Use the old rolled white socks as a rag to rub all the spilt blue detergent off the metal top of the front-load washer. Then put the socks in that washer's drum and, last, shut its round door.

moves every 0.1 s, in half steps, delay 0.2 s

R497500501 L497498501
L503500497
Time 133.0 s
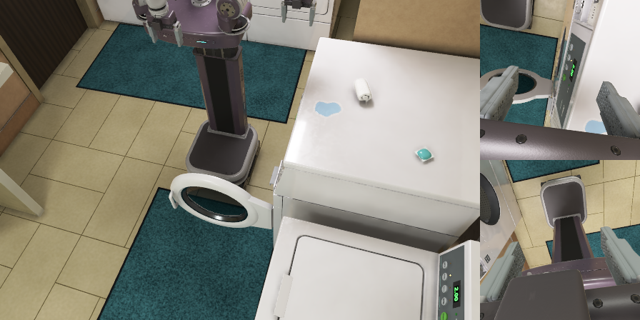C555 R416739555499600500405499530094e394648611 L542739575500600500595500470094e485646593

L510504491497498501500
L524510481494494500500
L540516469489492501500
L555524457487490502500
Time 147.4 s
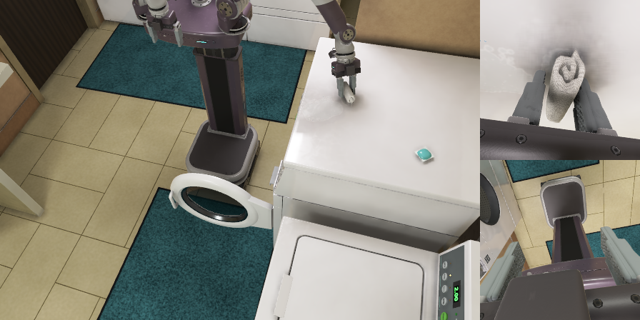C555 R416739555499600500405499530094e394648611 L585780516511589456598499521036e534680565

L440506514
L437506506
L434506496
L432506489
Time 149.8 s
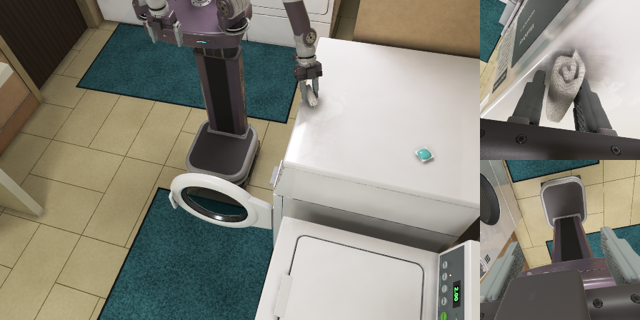C555 R416739555499600500405499530094e394648611 L551780513510589456598499521036e515671564

R496512473492486497500 L454492486504514501500
R498518463491480497492 L438484483506520502500
R497522453489474496500 L423480484509526503500
R496526444485470495493 L413480487512530502500
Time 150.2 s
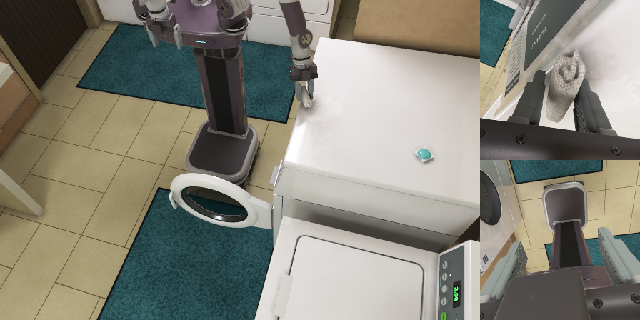C555 R416742550501600495402502521080e395649608 L542778511506590457599499512036e511668563

R497528440483468494500 L413484496515530499500
R497528440483468494492 L420490505518530496500
R499528441483466494500 L432498515521530494500
R500528439481466494493 L442504521522528491500
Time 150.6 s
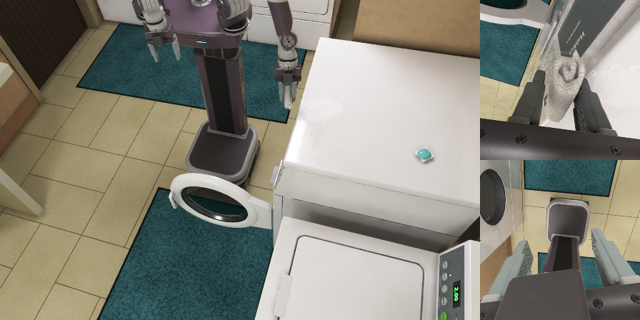C555 R416748537507599486400507497065e396651600 L525775509499594467600498491036e504662559

R500528439481466494500 L456508525523526489500
R499528441481466494493 L466510526522526484500
R499526441481468494500 L476516528521524482500
R501526441483468494492 L485518526521524482500
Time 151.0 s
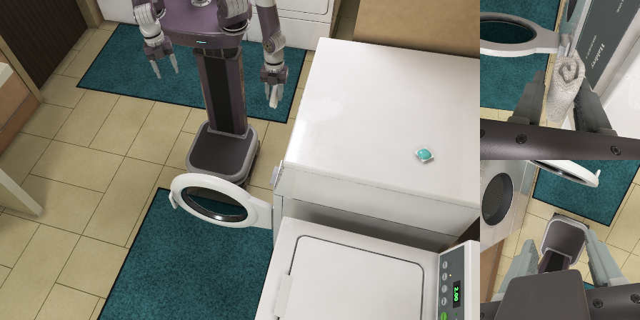C555 R416754524516596477405509471051e396655590 L515777513502599483595493470036e498661555

R501526441483466494500 L494522525522524480500
R501526441481466494493 L500526523520524479500
R501526441481466494500 L505530523518524479500
R500526443481466494493 L506532519516524478500
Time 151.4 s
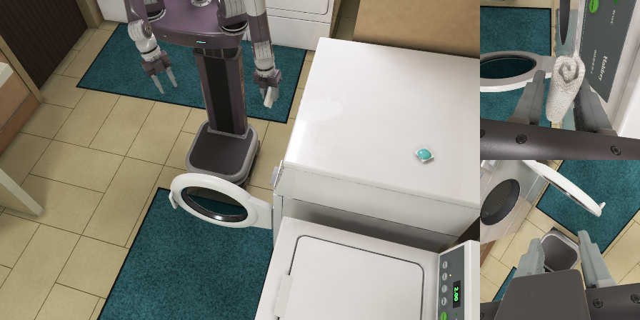C555 R417760510526592471415508448036e395662580 L513783518515599497587486452036e494664550

R500524443481466494500 L509534518516524478500
R500524443481466494492 L509538518518526479500
R500526443483468494500 L509544516517526480500
R503526442483468494493 L509546516515526480500
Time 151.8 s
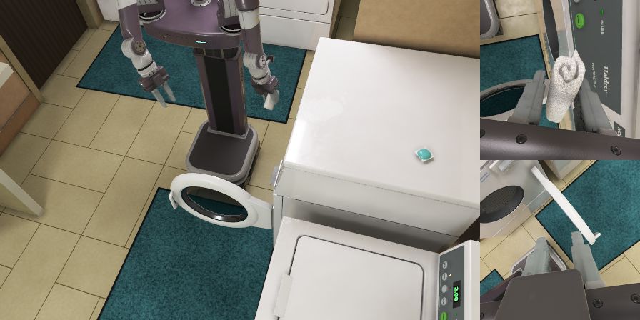C555 R417766498537587468431504428021e392671570 L515791522530595506574481435036e491671543

R502526444481466494500 L509550518517528480500
R502524446482466492494 L507554517517528480500
R502524446484466492500 L506556519517526482500
R501524448483468494494 L504558520517526482500
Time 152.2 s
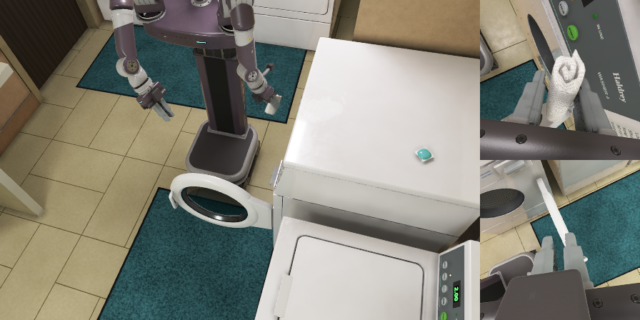C555 R417772485549582469451497413006e389684559 L517802524545589510557481420036e488683535

R501520454483472494500 L503558522517528480500e475576462
R500516462487478495500 L502556524515528480500
R500512475491484497500 L502554524515528480500
R500506487494490498500 L502550526513528479500
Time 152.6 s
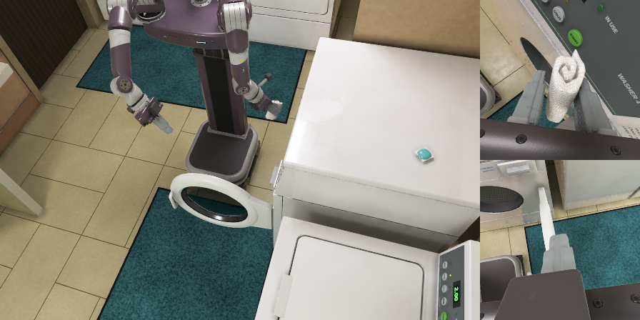C555 R417777474558577473470489405000e387698551 L518815528559580511537485408036e483700528

R499500497496496499500 L500546525511526480500
L500544523511526480500
L500534519508522482500
L499526516506518483500
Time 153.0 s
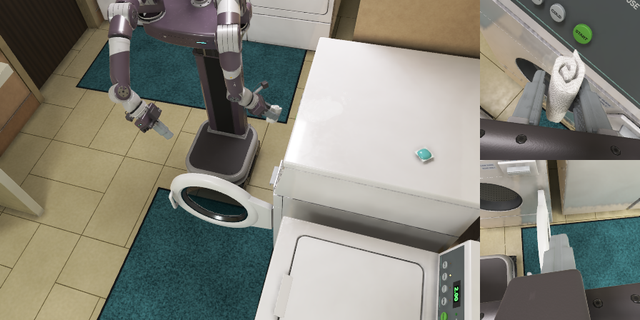C555 R417778472559576473474487404000e386702549 L519826533572569505516491402036e476717525

L498518512504514489500
L499510508503510492500
hold
hold
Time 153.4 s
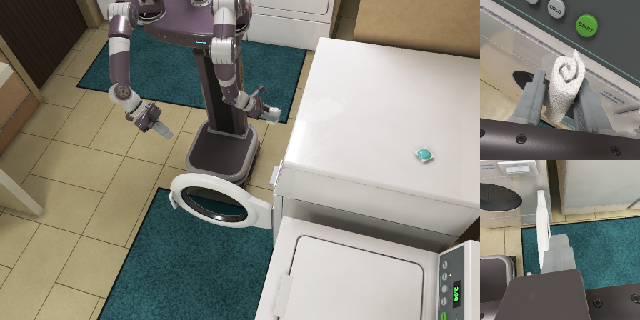C555 R417778472559576473474487404000e386702549 L519831535578562499505493400036e471726525

hold
L499498502
hold
R499496504
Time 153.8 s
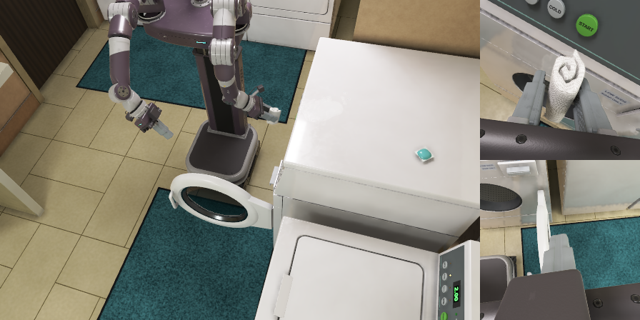C555 R417778472559576473474487404000e386702549 L519831535578562499505493400036e471727525

hold
hold
hold
R499500504 L499500502
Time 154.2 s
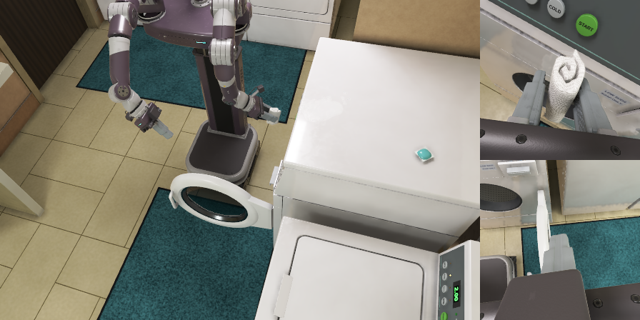C555 R417778472559576473474487404000e386702550 L519831535578562499505493400036e471727525

R499504504 L499504502
R499510504e499514497 L499510502e499512497
R499518504e498524499 L499516502e496520499
R499524504e499530497 L499524504e498526499
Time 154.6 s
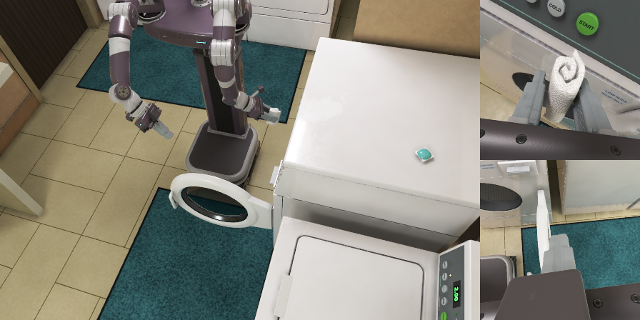C555 R417779472559576473474487404000e386703549 L519832535578562499505493400036e471728525

R499528502e499534497 L499530502e498532499
R499534502e499538496 L499536502e498538499
R499542504e499542496 L499540502e498542499
R499536504e499538497 L497534501e498536499
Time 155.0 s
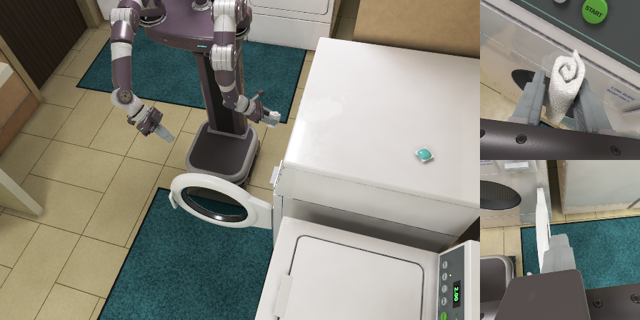C555 R417786472559576473474487404000e386710549 L519839535578562499505493400036e471735525

R499532504e498538499 L499530504e498532499
R499530504e498540499 L499532504e500534500
R499538504e499544497 L499538504e500540500
R499536504e499542497 L499536502e500538500
